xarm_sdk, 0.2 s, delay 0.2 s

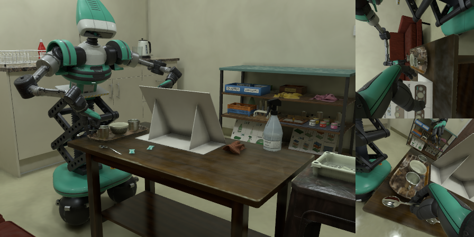R 493 -328 683, -17 -2 -99, 10 99 -4, 0, tips 15 41 124, 24 51 126, 6 54 125, -10 42 58, -22 41 53. L 529 166 761, 56 -37 -74, 56 83 0, 70, tips 15 -4 125, 24 -89 126, 6 -89 126, -10 -40 66, -22 -39 59. Base. Camera 1784 -1238 1092, -62 75 -22, 77 63 0
right.set_servo_cartesian([493.5, -327.9, 682.9, -177.6, -9.6, 174.1])
right.set_gripper_position(0)
right.move_thumb(14.7, 40.9, 123.8)
right.move_index(23.9, 51.1, 125.5)
right.move_middle(6.0, 53.7, 124.6)
right.move_ring(-10.2, 41.7, 57.8)
right.move_little(-21.8, 41.1, 52.6)
left.set_servo_cartesian([529.2, 166.1, 761.0, 179.7, 42.0, 145.7])
left.set_gripper_position(621)
left.move_thumb(14.8, -4.2, 124.6)
left.move_index(23.9, -89.4, 125.5)
left.move_middle(6.2, -89.2, 125.7)
left.move_ring(-9.9, -40.3, 65.9)
left.move_little(-21.6, -39.3, 59.2)
base.move(0.0, 0.0, 0.0)

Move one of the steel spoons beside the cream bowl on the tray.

right.set_servo_cartesian([512.6, -292.8, 743.3, -171.5, -12.2, 150.5])
right.move_thumb(15.7, 43.7, 122.9)
right.move_index(22.8, 48.1, 124.5)
right.move_middle(6.0, 52.7, 124.6)
right.move_ring(-9.7, 42.2, 59.2)
right.move_little(-20.8, 40.1, 54.6)
left.set_servo_cartesian([529.2, 166.2, 761.4, 179.7, 42.0, 145.7])
left.set_gripper_position(623)
left.move_thumb(14.8, -4.5, 124.6)
left.move_index(23.9, -89.6, 125.5)
left.move_middle(6.2, -89.4, 125.7)
left.move_ring(-10.0, -40.1, 65.4)
left.move_little(-21.4, -39.4, 59.2)
